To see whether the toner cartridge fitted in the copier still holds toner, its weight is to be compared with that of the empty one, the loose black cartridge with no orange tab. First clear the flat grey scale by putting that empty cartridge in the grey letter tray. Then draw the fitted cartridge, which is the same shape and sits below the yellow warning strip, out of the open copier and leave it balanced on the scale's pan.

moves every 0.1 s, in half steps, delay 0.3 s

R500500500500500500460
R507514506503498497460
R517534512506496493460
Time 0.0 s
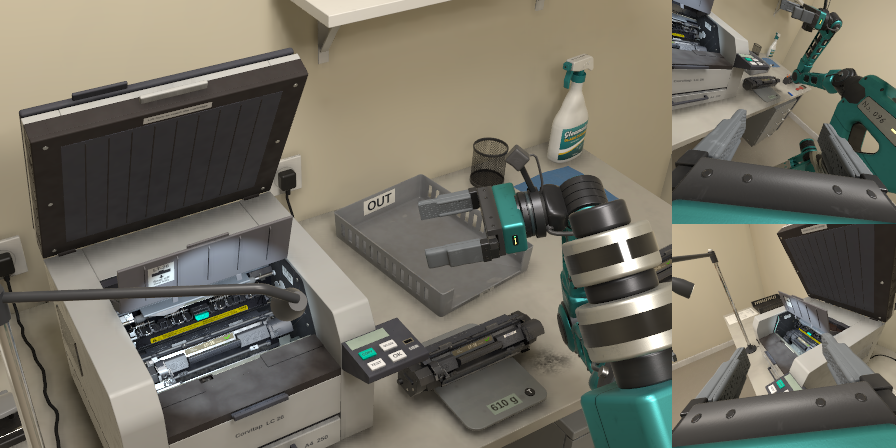C535 R529679495403523501499495600094e600736512 L496711395553521582583469454094e508747310

R528554522510494489460
R538572529513490485460
R544584533516488482460e538552458
R545588536517490479463e573540458
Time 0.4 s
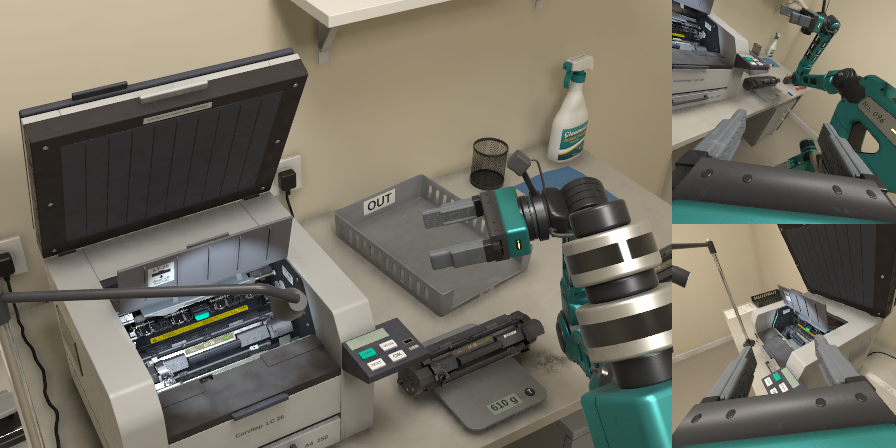C535 R532684497404527499497492600072e600739510 L496711395553521582583469454094e508747310

R548588537517490479500e585530454
R548588537515488480500e587520451
R546588538515490480500e586512452
R548588537517490479500e578504453
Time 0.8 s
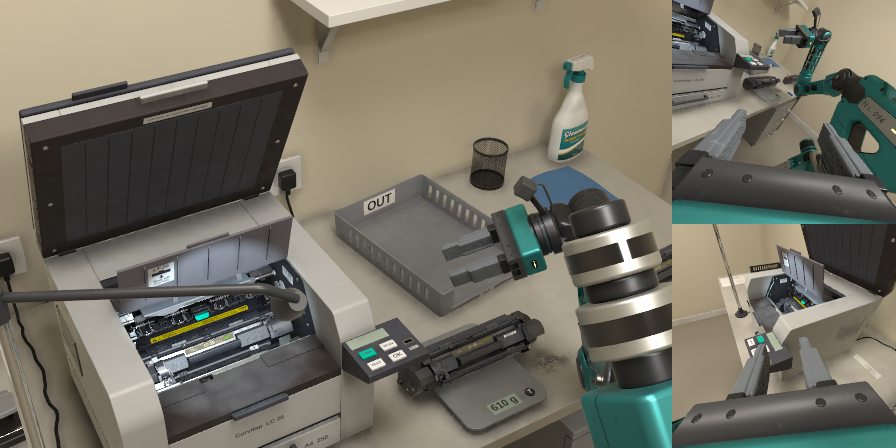C535 R541702505409540496487481597036e608750501 L496711395553521582583469454094e508747310

R548588537517488479500e563504455
R548588537518488481500e560498457
R548590537518488481500e554494460
R548588537517490479500
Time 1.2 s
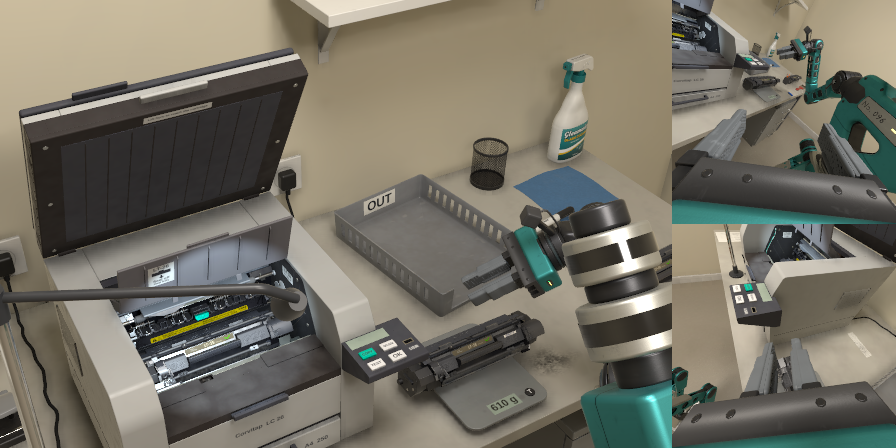C535 R552722513416554494476473593021e626754490 L496711395553521582583469454094e508747310

R545584536517490479500
R542578534516490482500
R535562528511492486500
R524544520508494490500
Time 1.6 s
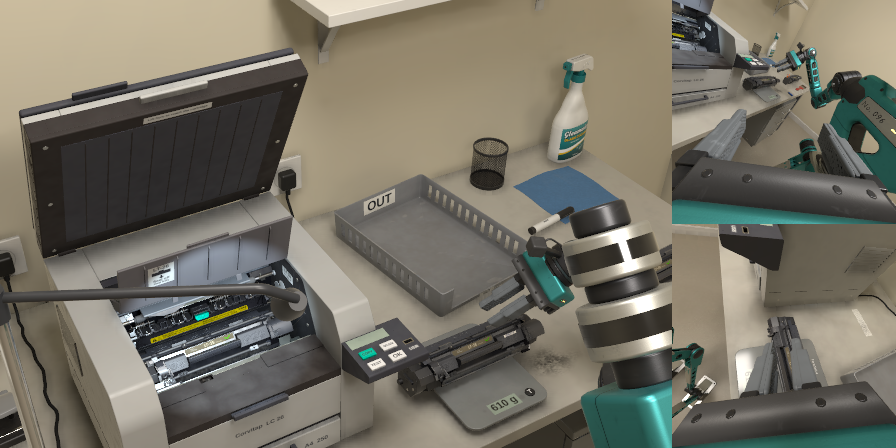C535 R563741521425566495463466586021e637754481 L496711395553521582583469454094e508747310

R514524511506498493500
R506508504
hold
hold
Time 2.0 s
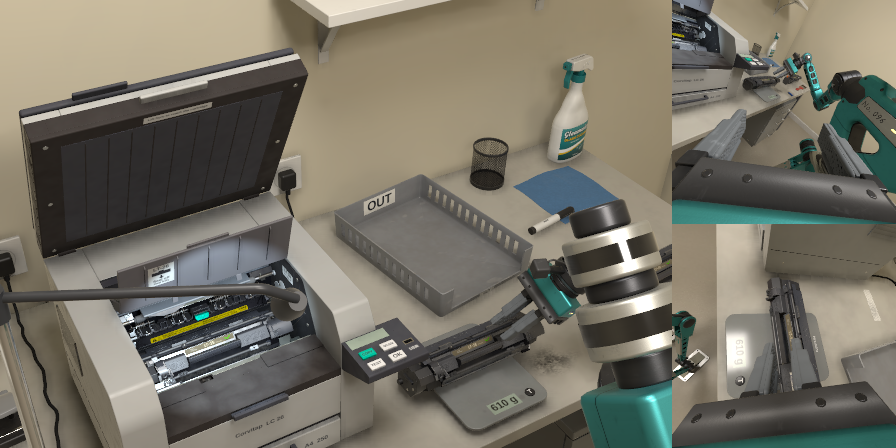C535 R569754527432574496455463581021e640754477 L496711395553521582583469454094e508747310

R497502499
R487514495497500499500
R474528492
R469536490497500497500
R467538491
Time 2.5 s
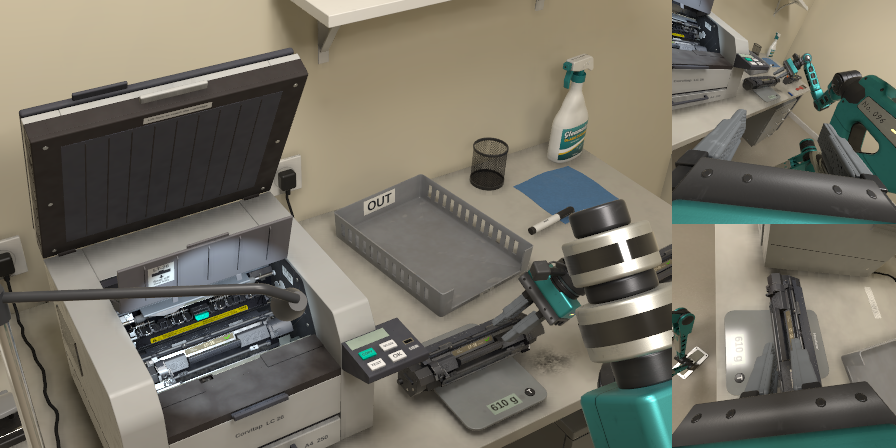C535 R570754527433574497455463581021e640754477 L496711395553521582583469454094e508747310

R472530493497500499500
R483520497
R491510500
R497504499
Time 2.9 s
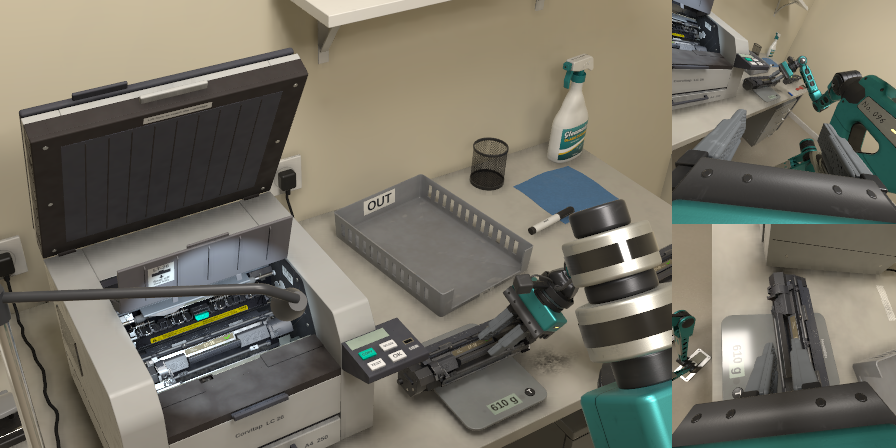C535 R563762525434575495454465582021e638756476 L496711395553521582583469454094e508747310

hold
R500502500500500500479
hold
hold
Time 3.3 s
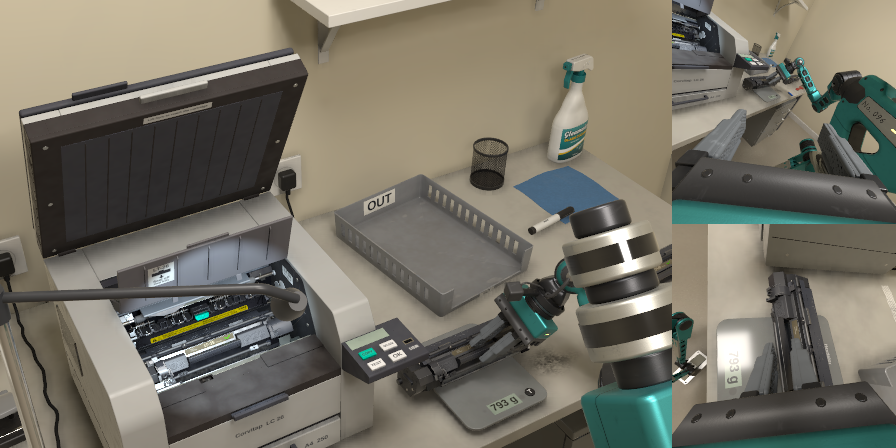C535 R561764524434575495454466582021e638756476 L496711395553521582583469454094e508747310

hold
hold
hold
hold
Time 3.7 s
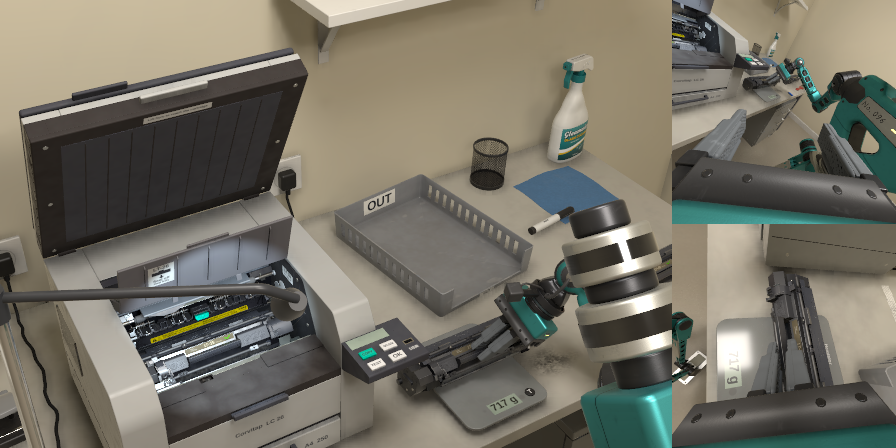C535 R561764524434575495455466582011e638757476 L496711395553521582583469454094e508747310

hold
R498476501499504498500
R496452506497510499500
R489430525498518501500
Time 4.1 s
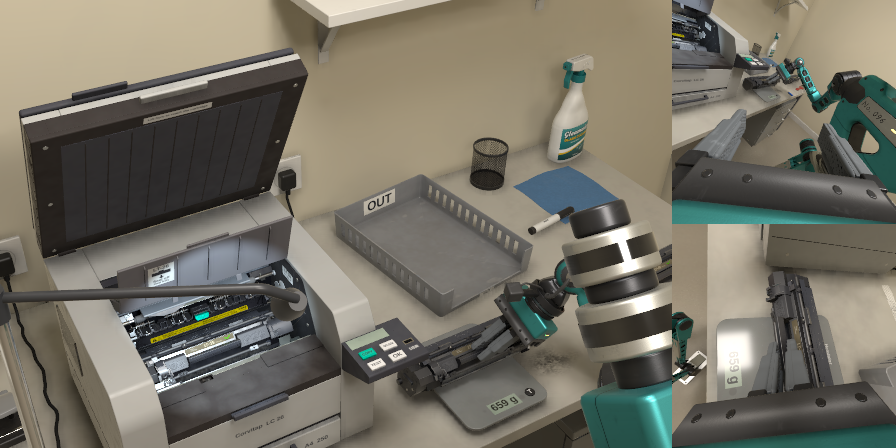C535 R561764524434575495455466582011e638757476 L496711395553521582583469454094e508747310

R484426542498526501500
R480444558500532500500
R476468568501534502500
R475484571501534502500
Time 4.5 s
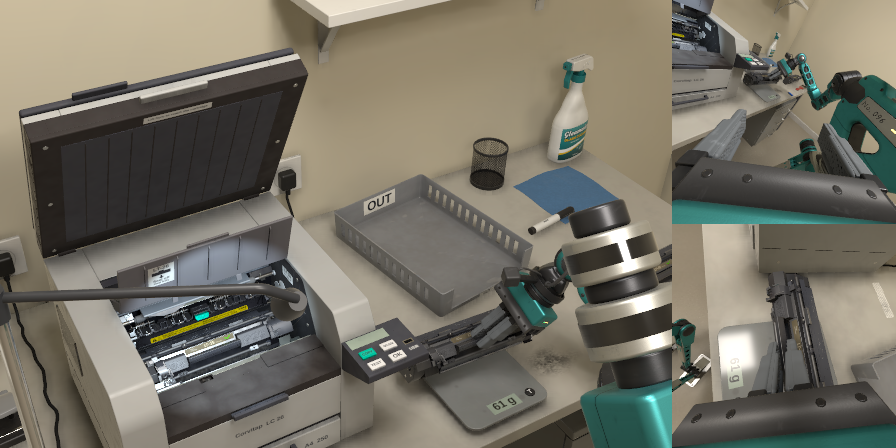C535 R560756527435576498461469587011e637754481 L496711395553521582583469454094e508747310

R475488575503536501500
R477490574503536501500
R477490574503536501500e472486530
R478492576503536501500
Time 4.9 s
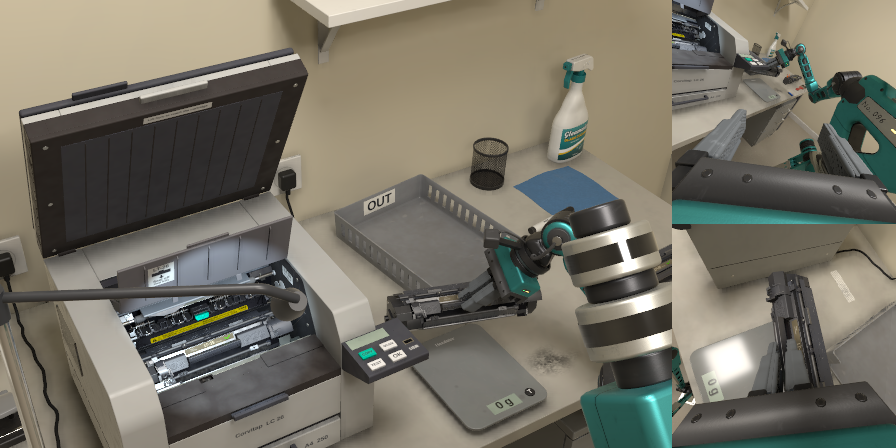C535 R555748541437576513484470594011e633748491 L496711395553521582583469454094e508747310

R477492579503534501500
R478492581503534501500
R478492581503536501500
R477494583503536501500
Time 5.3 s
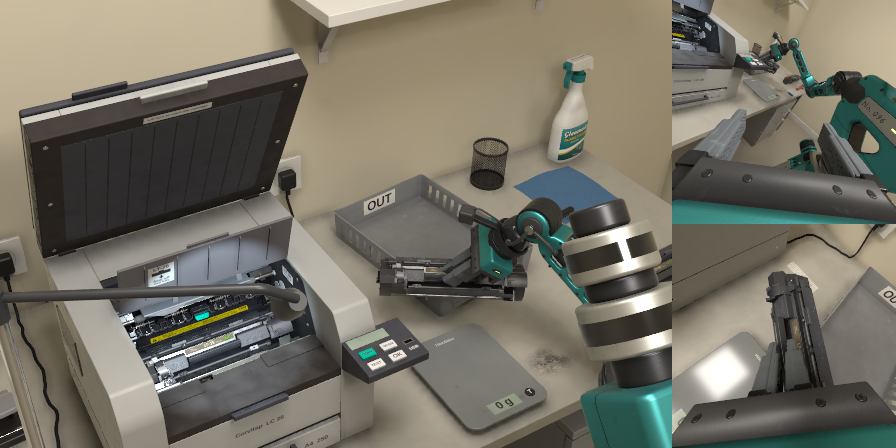C535 R549747558443577530510470595011e627744498 L496711395553521582583469454094e508747310

R476494586503536501500
R476496586502536499500
R478496581504534498500
R484494565504526498500
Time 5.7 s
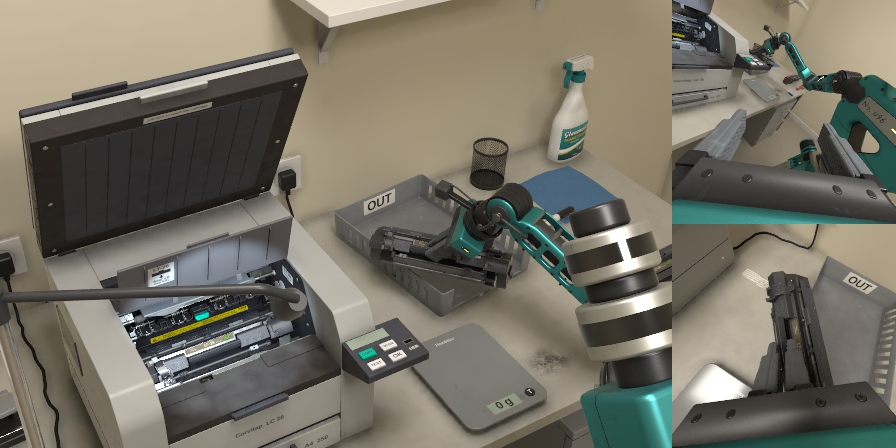C535 R544747576453576544535471589011e620736507 L496711395553521582583469454094e508747310

R490492549502520499500
R492494541503516501500e469470514
R492494541504516500500
R491496544504518498500
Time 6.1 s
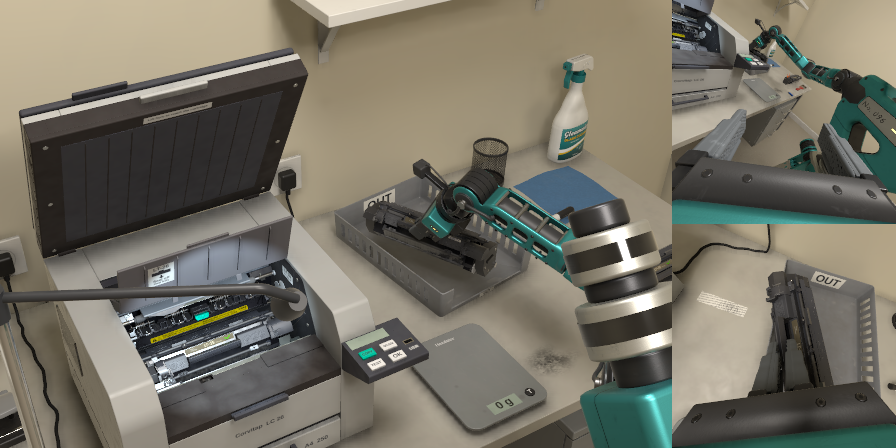C535 R539747593466577554556470577011e612722515 L496711395553521582583469454094e508747310

R489494547502520499500
R484498547502518499500
R483496541502516499500
R487496530502514499500
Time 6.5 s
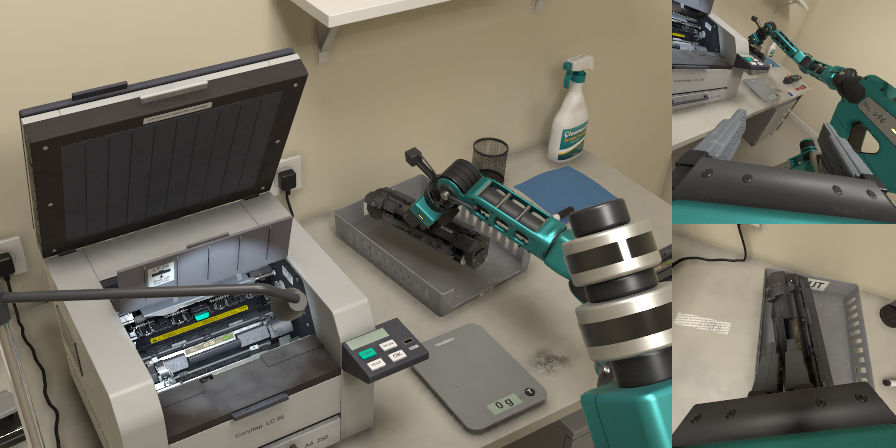C535 R538747602473576559566470569011e602719517 L496711395553521582583469454094e508747310

R492494517
hold
hold
hold
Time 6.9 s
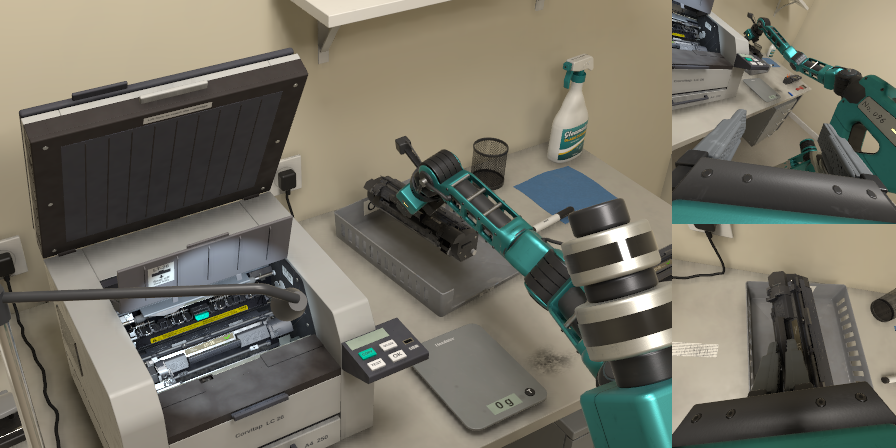C535 R535747612481576562575470559011e586719517 L496711395553521582583469454094e508747310

hold
R499494498
R499494498503500497500
hold
R499494498502500499500
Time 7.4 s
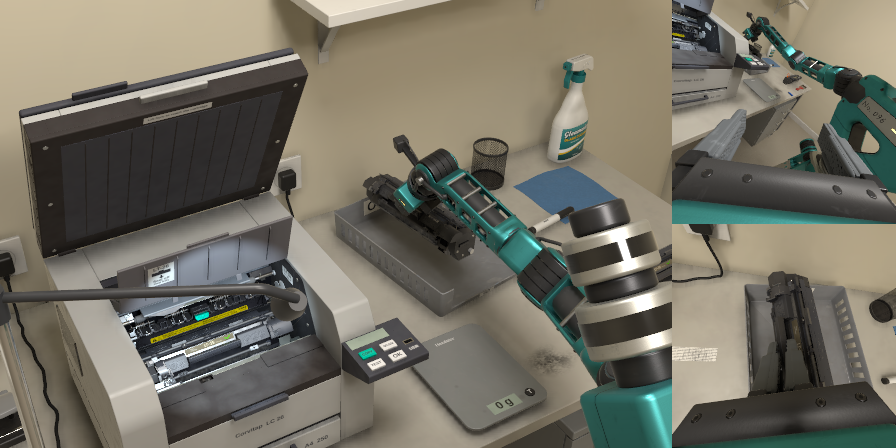C535 R535747612482576562575470559011e584718517 L496711395553521582583469454094e508747310

hold
hold
R502516499
R502538499
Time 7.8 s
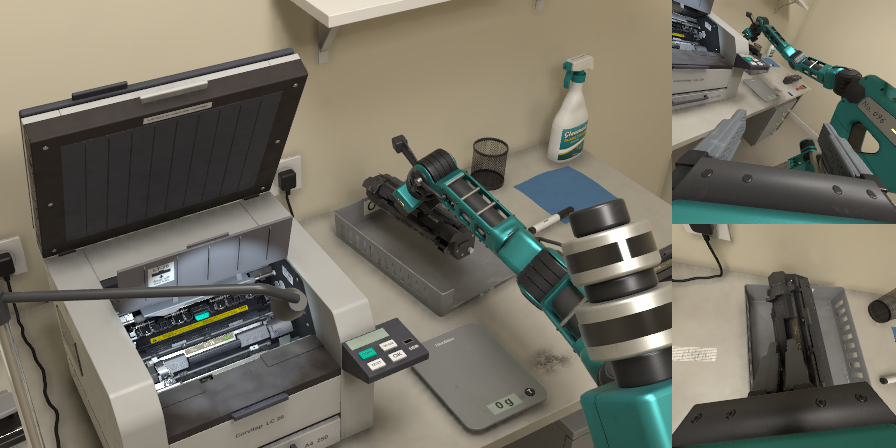C535 R534747612482576562575469559011e584718517 L496711395553521582583469454094e508747310

R500558500
R500566500
R501558497
R501544497503500497500
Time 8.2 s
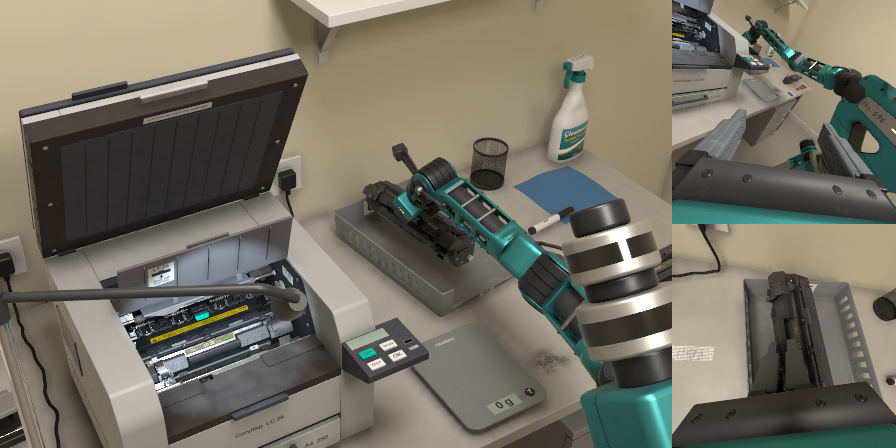C535 R535755612482576563575469559011e584721516 L496711395553521582583469454094e508747310

R499526498
R499520498501500497511
R500508500
hold
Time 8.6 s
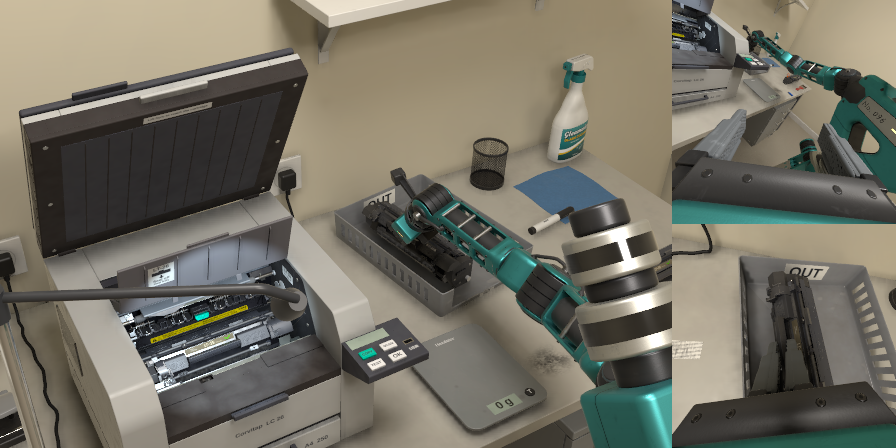C535 R534766612483576563575468559011e584724515 L496711395553521582583469454094e508747310

hold
hold
hold
hold
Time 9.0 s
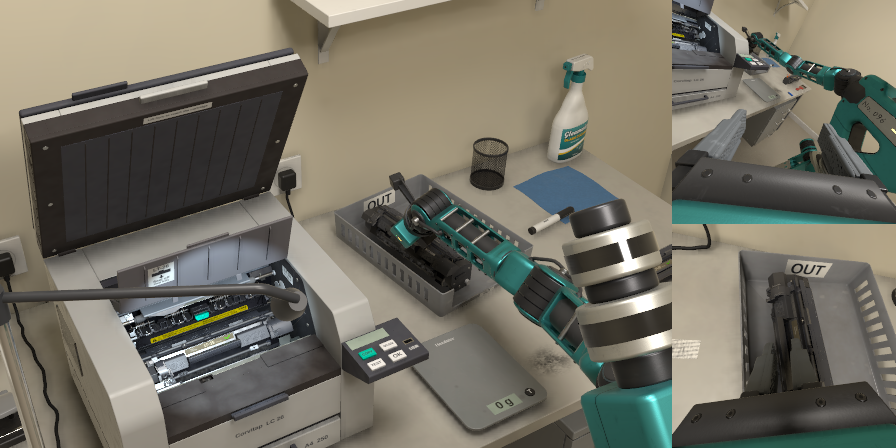C535 R534767612483575563574468559022e583725515 L496711395553521582583469454094e508747310

R505482487
R507458472
R503438459498498501500
R493430446496494500500
R480430432494490501500
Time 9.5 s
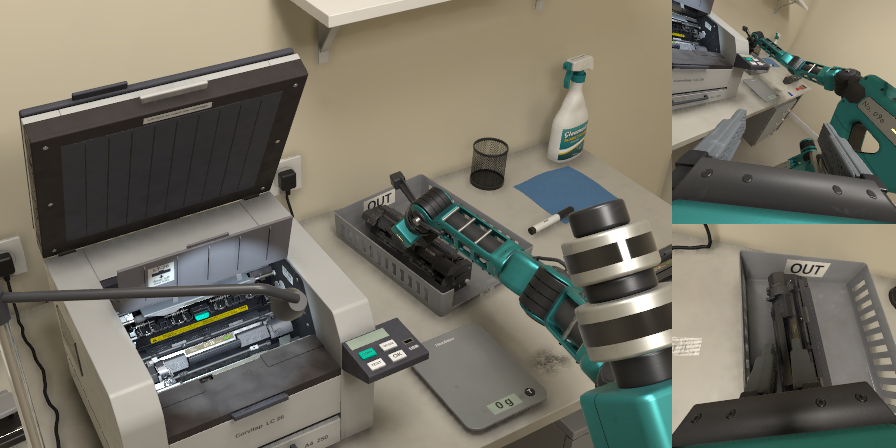C535 R535764610483575563574467558022e585725515 L496711395553521582583469454094e508747310

R468434422492486502500
R464436417489484501500
R462436418488482499500
R462436418489482501500
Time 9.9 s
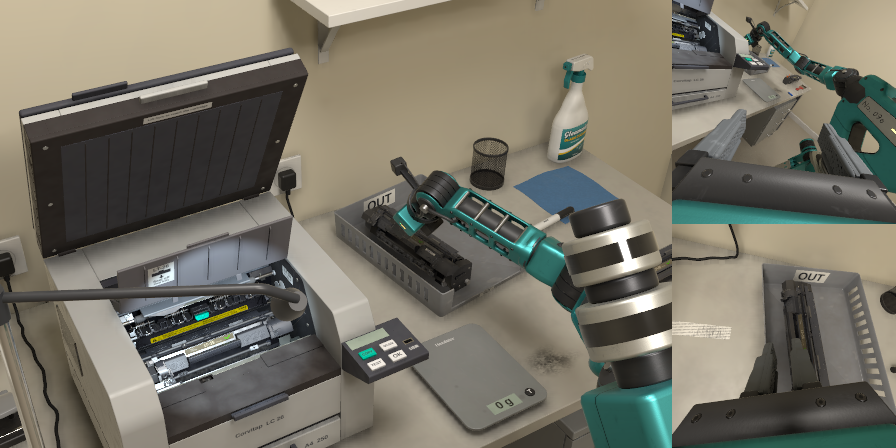C535 R532750598480577560571469563022e598721517 L496711395553521582583469454094e508747310

R462436418489482501500
R462436418489482501500
R460436417489482501500
R461436416489482501500
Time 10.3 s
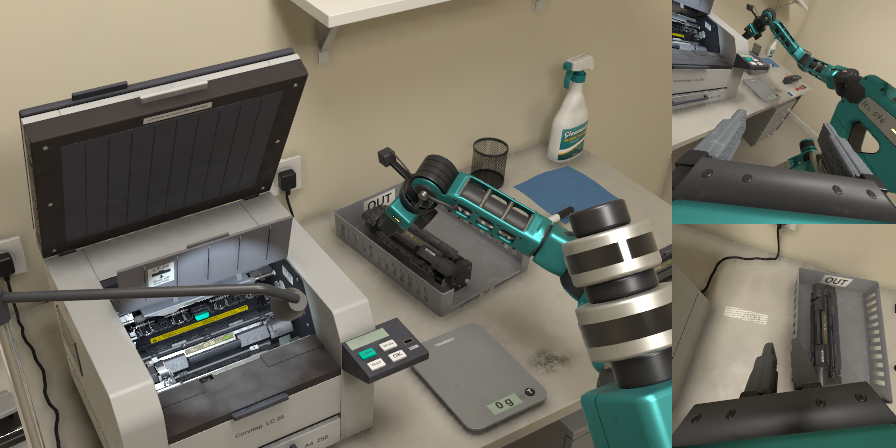C535 R525736580473581552562474574022e601716518 L496711395553521582583469454094e508747310

R462438418491482500500
R460442417492480497500
R454448415496478495500e444488497
R450456415500474491500e448474497
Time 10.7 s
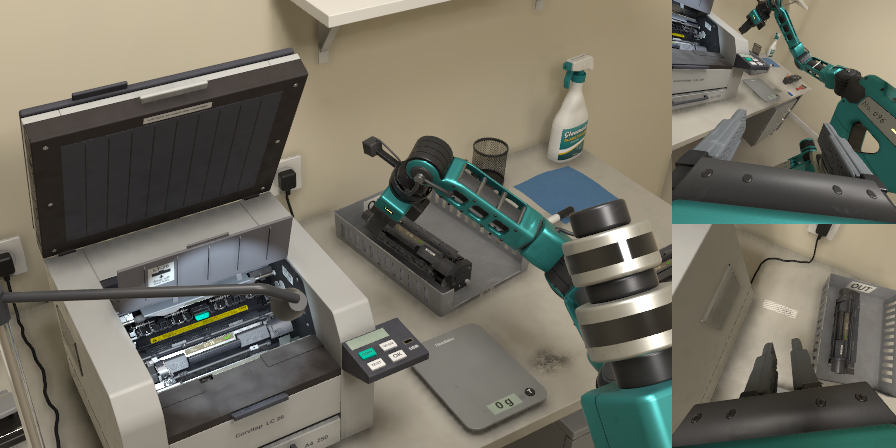C535 R516720559466585540550480584022e592715518 L496711395553521582583469454094e508747310

R448464416504472489500e450464497
R445474420508470488500e458464495
R444484422511468486500e457460493
R448490429513470485500e456462491
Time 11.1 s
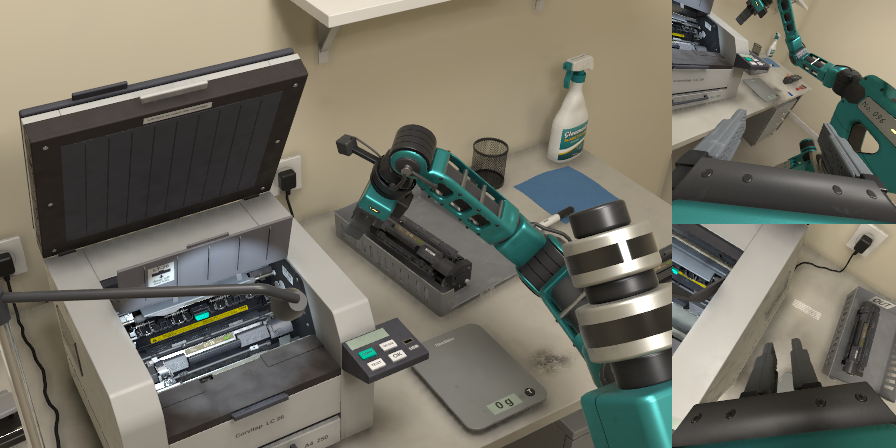C535 R507711543465587534535479591022e583712518 L496711395553521582583469454094e508747310

R450496435513472485500e456468490
R450498439515470484500e456468485 Le500498500
R450500439515470484500e454464482
R449500438515472484500e455462479
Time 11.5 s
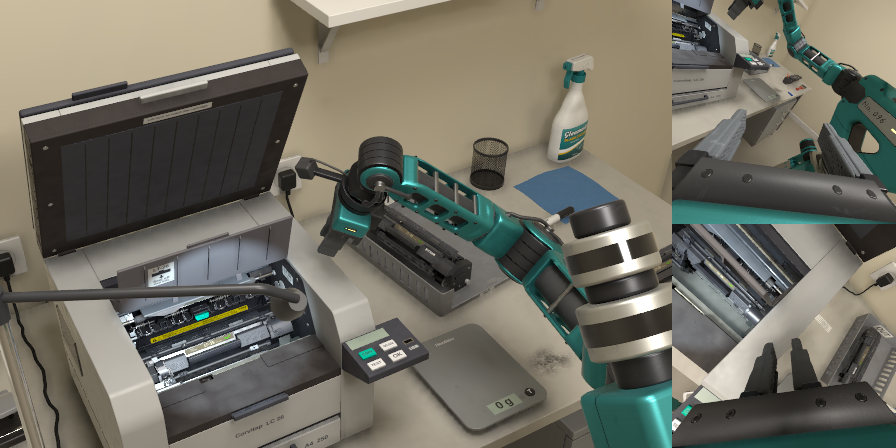C535 R495707526467588534510468594022e573704516 L496711395553521582583469454094e508747310

R449500438513472485500e456464476
R448504440513470485500e452474472
R444512445514470487500e447486467
R434534453513472490500
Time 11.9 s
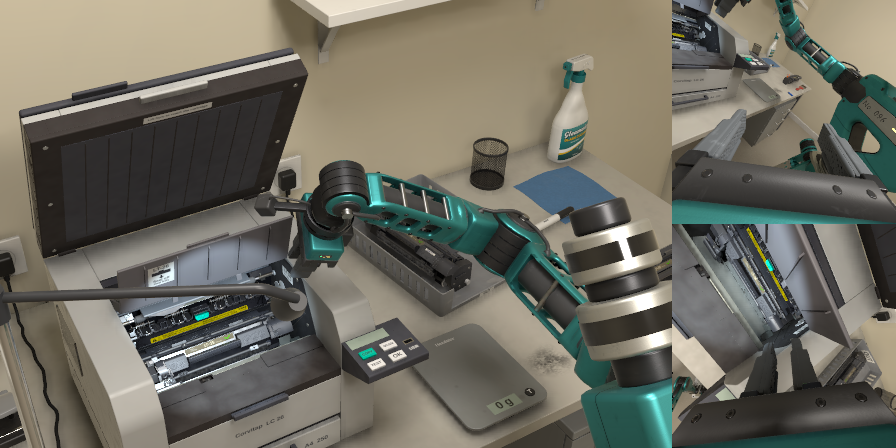C535 R484707512470588537485457589022e563696512 L496711395553521582583469454094e508747310

R430556468508476494500
R434576491502482499500
R442586509497490503500
R450586516494494505500
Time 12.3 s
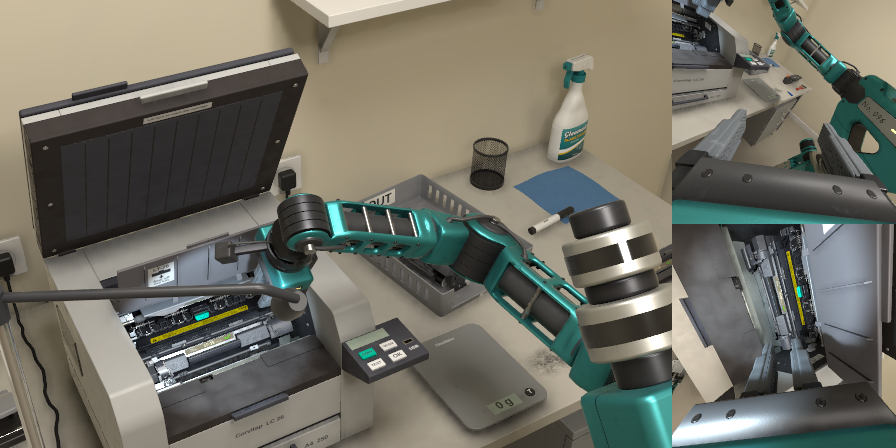C535 R470713501470587539462452579022e552693505 L496711395553521582583469454094e508747310

R457580517494496505500
R467560515495498504500
R479540512497498503500
R491518504
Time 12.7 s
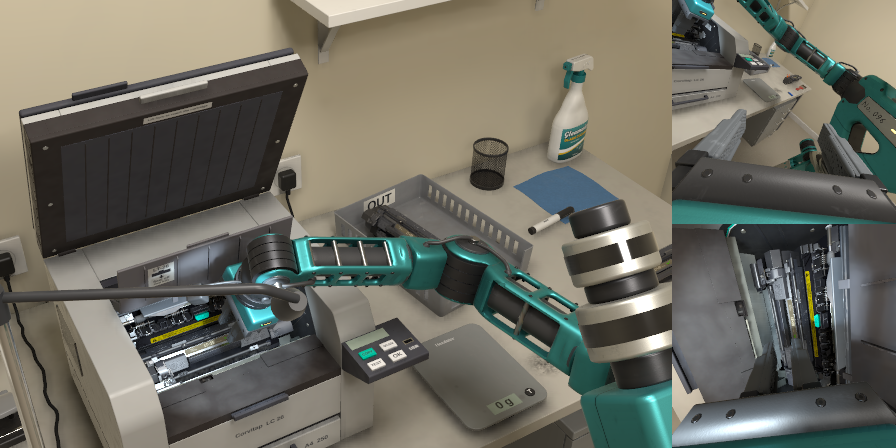C535 R458731502466587535457453577022e546700502 L496711395553521582583469454094e508747310

R498506501
hold
hold
hold
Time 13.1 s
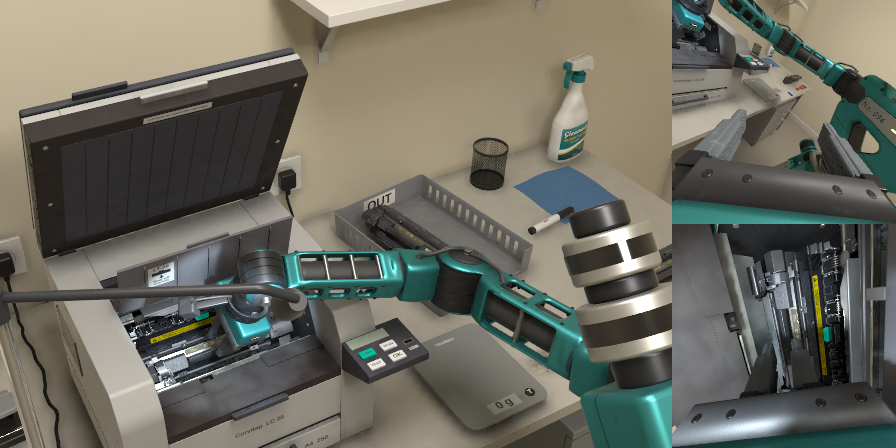C535 R454738504464587533457453577022e545704500 L496711395553521582583469454094e508747310

hold
hold
hold
R501500502
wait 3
R494510505495502494500
R490520511488504488500
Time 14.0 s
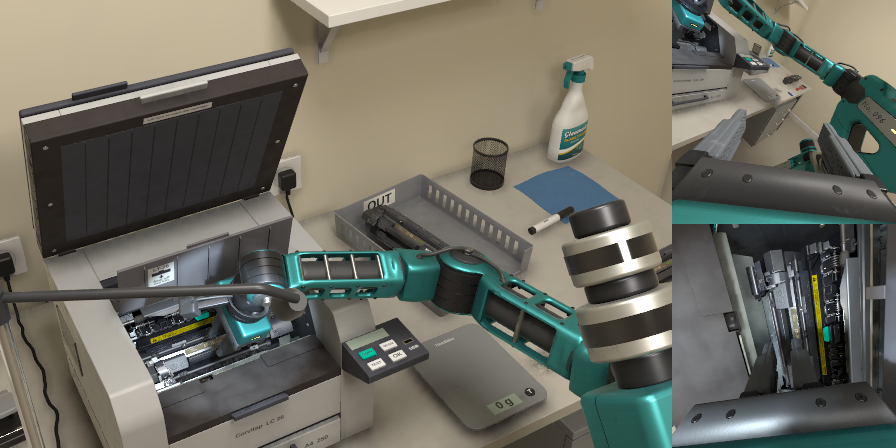C535 R454738504464587533457453577022e545704501 L496711395553521582583469454094e508747310

R484530514487504486500
R485534516488502488500
R488534512
R493528508
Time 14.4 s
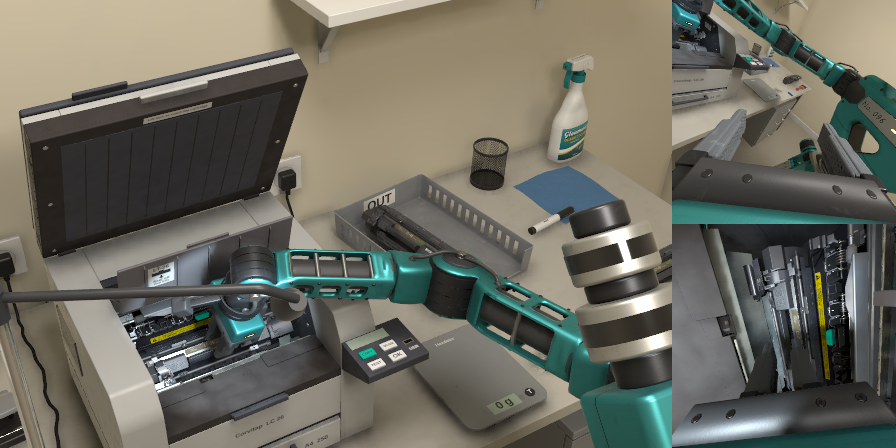C535 R453741506470591528456460580022e542704498 L496711395553521582583469454094e508747310

R498516505
hold
hold
R500500500500500500478
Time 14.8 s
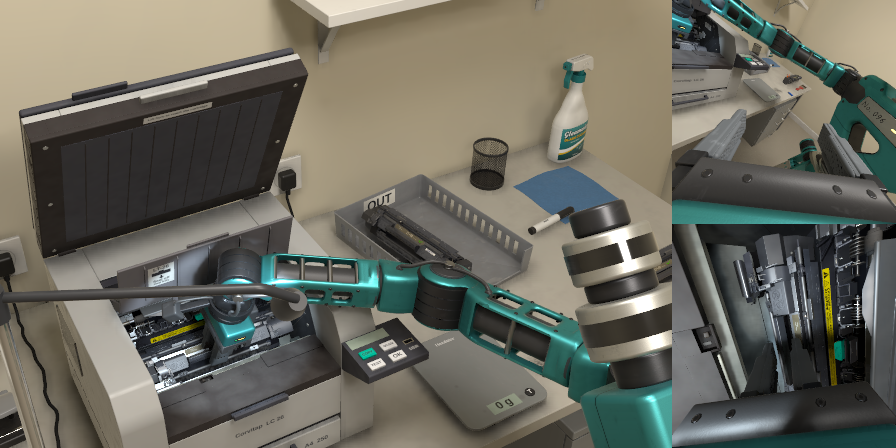C535 R450748508474593525455466582022e538705493 L496711395553521582583469454094e508747310

hold
hold
hold
hold
hold
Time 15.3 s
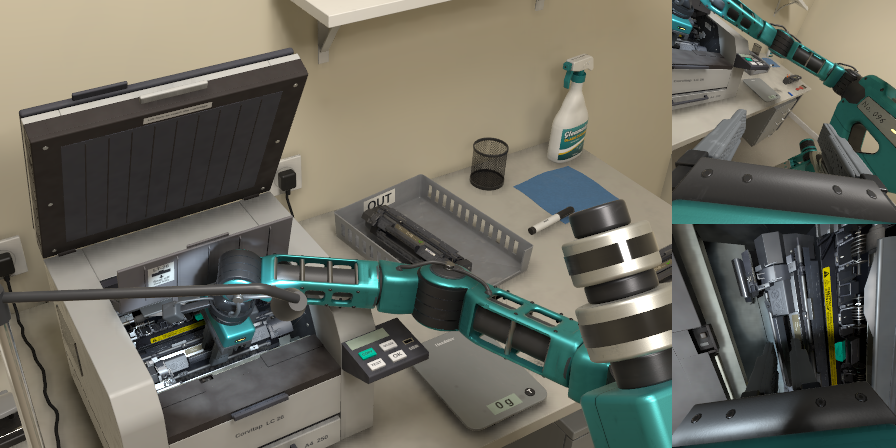C535 R450748509474593525455465582011e538706494 L496711395553521582583469454094e508747310

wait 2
R499496498502500499500
R500492496503500501500
R502488495509500505500
R504484494514500507500
R504486494517500508500
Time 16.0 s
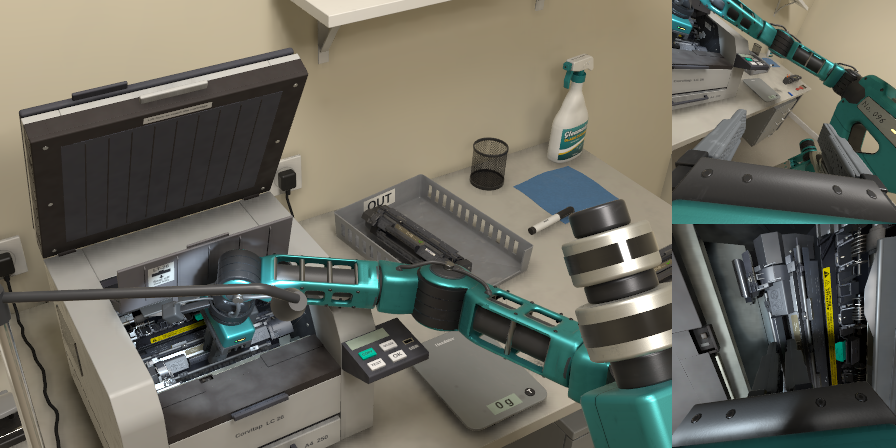C535 R450748508474593525455465582011e538706493 L496711395553521582583469454094e508747310

R502486495518500511500
R502488495524500513500
R505490496526500514500
R504494494526500514500
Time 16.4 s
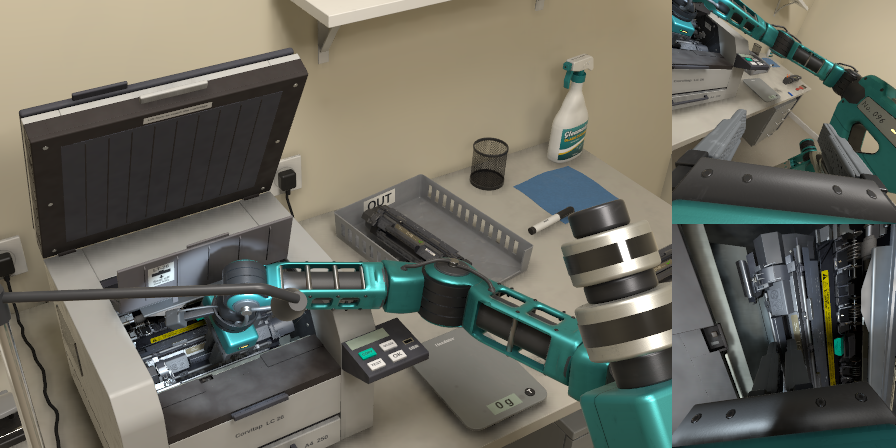C535 R451746507468588535457454578011e541706497 L496711395553521582583469454094e508747310

R503494497525500515500
R502494495521500512500
R503490497518500510500
R503490497511500506500
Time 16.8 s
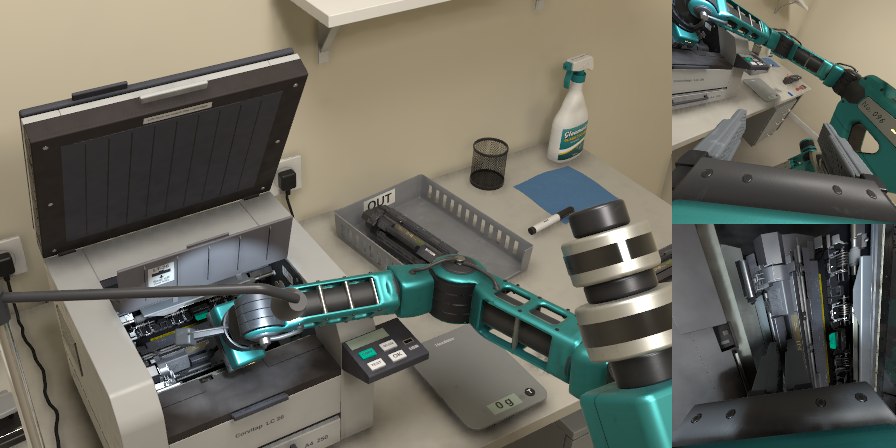C535 R452745506461578549462438568011e544707499 L496711395553521582583469454094e508747310

R502490499
R501488497
R501486497500500500500
R503482497495500498500
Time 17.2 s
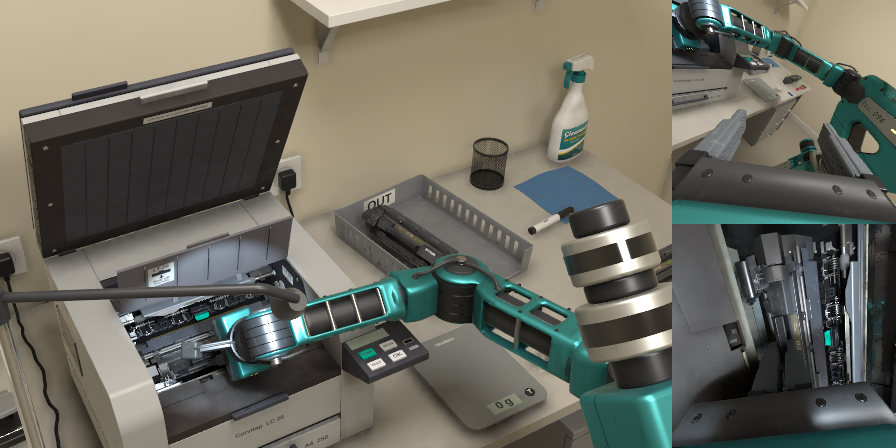C535 R452744505457570556466429562011e545708500 L496711395553521582583469454094e508747310

R503480497489502494500
R503476497486500493500
R501474493486500493500
R506472493488500492500
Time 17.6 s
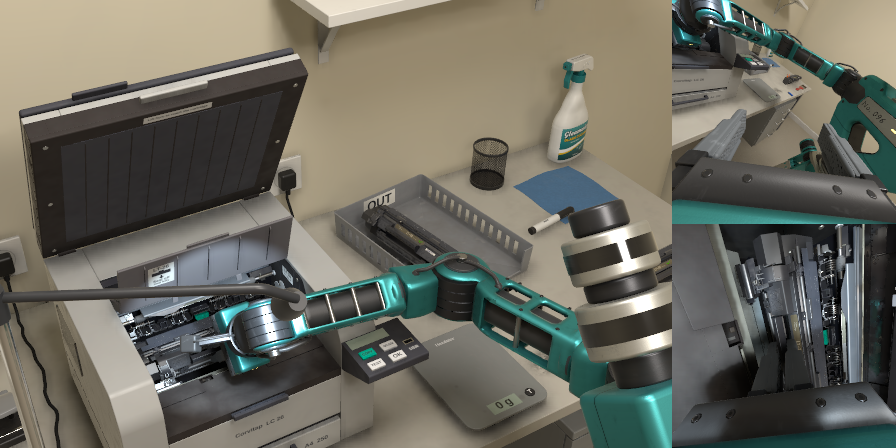C535 R452742505458574553464433565011e545707500 L496711395553521582583469454094e508747310

R506468489490500493500
R509462485491500495500
R510458480492500497500
R513454476491500495500
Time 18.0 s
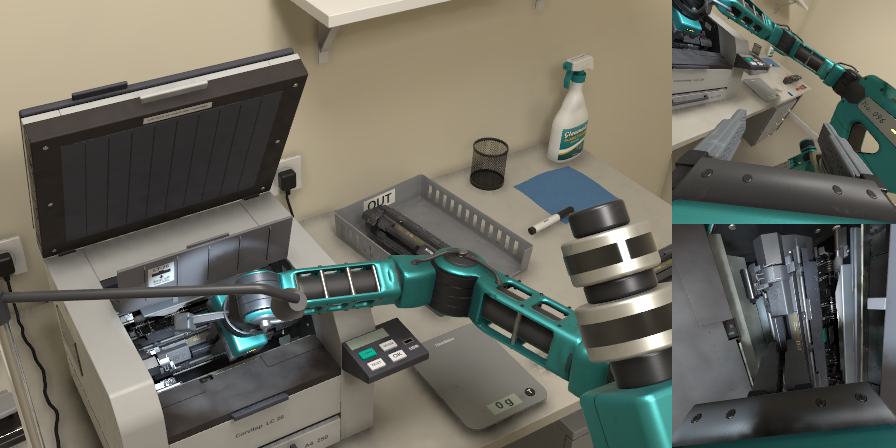C535 R453736503464583543460445573011e543703499 L496711395553521582583469454094e508747310

R515448471489500494500
R518438467488500492500
R520430467488500492500
R517418466489500494500
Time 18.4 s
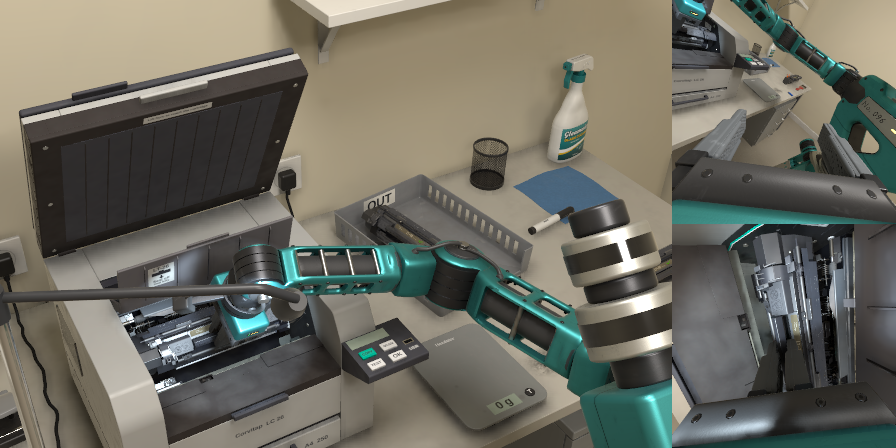C535 R456729499468587536458452577011e542700498 L496711395553521582583469454094e508747310

R516412468491500495500
R517412470494500496500
R516418473495500498500
R512434479e501452484
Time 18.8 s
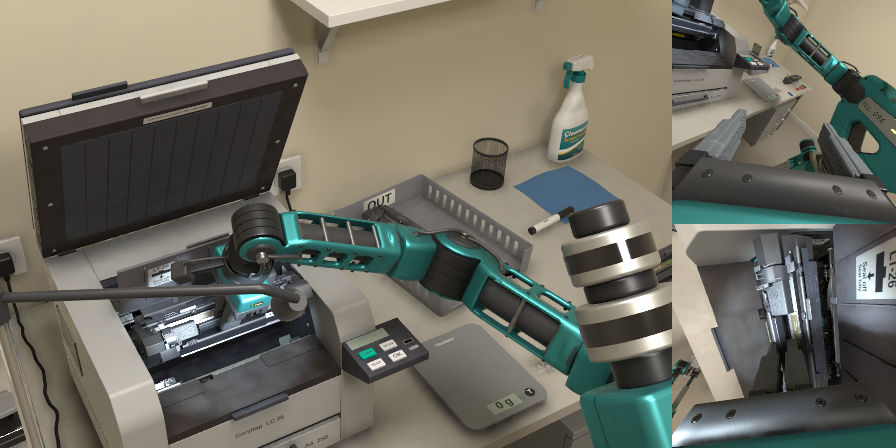C535 R460711491474593526455464582011e539689494 L496711395553521582583469454094e508747310

R509456485500498500500e507458490
R506476493500500500500e504476494
Re501492497
hold
